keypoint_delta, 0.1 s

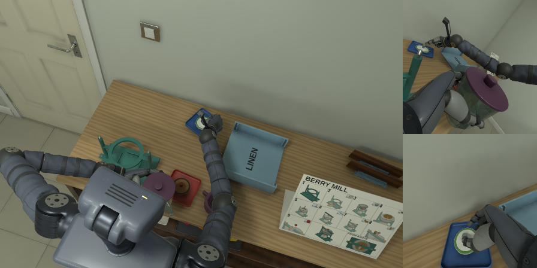R 130 1315 880, -37 71 60, 85 -1 53, 16, tips 15 26 124, 15 69 126, 6 43 74, -10 40 66, -21 39 59. L -85 1231 473, 69 31 -66, -70 2 -72, 96, tips 15 10 123, 20 -110 121, 3 -109 123, -13 -106 122, -28 -104 102. Base. Camera 1399, 7 85 51, 100 -8 0

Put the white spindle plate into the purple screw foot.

R498508503496500498504500503t500500500i499500500m500500500r500500499l500500500 L500500500504499504495499496t500449497i500546504m501519502r500512503l500500500 B500500500
